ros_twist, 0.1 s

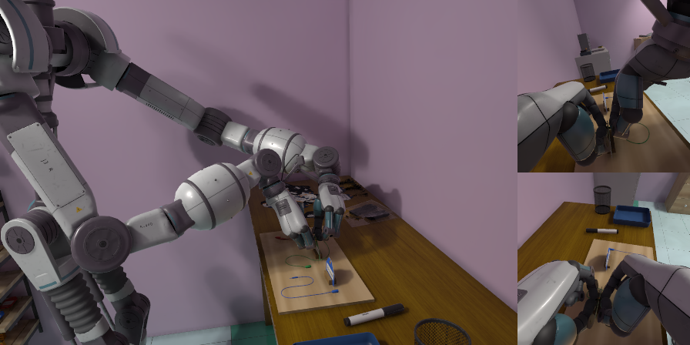R 676 -34 52, 40 35 -85, 9 -94 -34, 0, tips 24 50 133, 28 65 136, 9 56 78. L 702 -32 52, -30 -29 -91, -34 92 -18, 0, tips 24 -47 133, 28 -65 135, 9 -54 89. Base. Camera 622 -949 535, -8 96 -28, 99 6 -8

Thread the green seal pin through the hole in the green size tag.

right_twist: {linear: {x: -0.005, y: -0.002, z: -0.004}, angular: {x: 0.00, y: 0.00, z: 0.00}}
right_gripper: {position: 0.000}
right_thumb: {thumb_x: 0.000, thumb_y: 0.000, thumb_z: 0.000}
right_index: {index_x: 0.000, index_y: 0.000, index_z: 0.000}
right_middle: {middle_x: 0.000, middle_y: 0.000, middle_z: 0.000}
left_twist: {linear: {x: 0.000, y: 0.000, z: 0.000}, angular: {x: 0.00, y: 0.00, z: 0.00}}
left_gripper: {position: 0.000}
left_thumb: {thumb_x: 0.000, thumb_y: 0.000, thumb_z: 0.000}
left_index: {index_x: 0.000, index_y: 0.000, index_z: 0.000}
left_middle: {middle_x: 0.000, middle_y: 0.000, middle_z: 0.000}
cmd_vel: {linear: {x: 0.000, y: 0.000}, angular: {z: 0.00}}
